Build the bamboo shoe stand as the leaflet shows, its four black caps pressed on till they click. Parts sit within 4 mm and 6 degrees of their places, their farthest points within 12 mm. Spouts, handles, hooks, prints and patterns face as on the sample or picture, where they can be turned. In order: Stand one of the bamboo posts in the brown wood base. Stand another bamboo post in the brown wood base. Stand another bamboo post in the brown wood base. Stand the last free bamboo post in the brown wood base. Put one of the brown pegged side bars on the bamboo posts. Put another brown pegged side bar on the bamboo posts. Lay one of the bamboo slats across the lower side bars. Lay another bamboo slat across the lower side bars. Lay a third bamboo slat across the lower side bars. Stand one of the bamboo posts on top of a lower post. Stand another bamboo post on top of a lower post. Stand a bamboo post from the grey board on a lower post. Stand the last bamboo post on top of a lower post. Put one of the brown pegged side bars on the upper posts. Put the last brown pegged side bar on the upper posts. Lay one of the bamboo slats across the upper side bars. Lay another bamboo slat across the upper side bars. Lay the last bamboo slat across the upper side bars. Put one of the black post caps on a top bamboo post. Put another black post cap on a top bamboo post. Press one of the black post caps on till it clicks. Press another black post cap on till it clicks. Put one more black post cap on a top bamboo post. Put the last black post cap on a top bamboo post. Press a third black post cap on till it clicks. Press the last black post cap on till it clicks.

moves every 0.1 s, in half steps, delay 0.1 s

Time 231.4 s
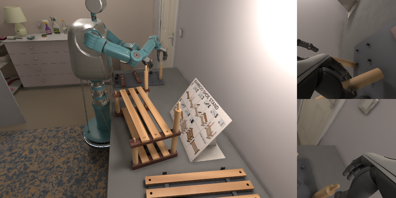C534 R532642624500600500580500560041t515519624i521575625m504574625e477611549 L502666641532590530423506563021t515473624i521437626m504436625e428632701

L480500498529502474500
L481500499529504474500
L483502500529504477500
L483504500529502477500t501489498i500508498m500502500
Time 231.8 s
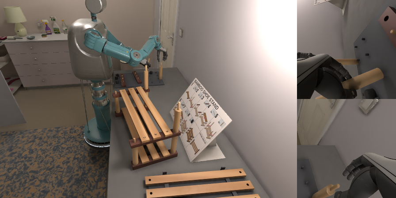C534 R532642624500600500580500560041t515519624i521575625m504574625e477611549 L499666641548574547425507566021t515473624i521437626m504436625e425635699

L483506500528502478500t501491498i500506498m500501500
L486504499523502482500
L491502499517502487500i500507498
L496502499
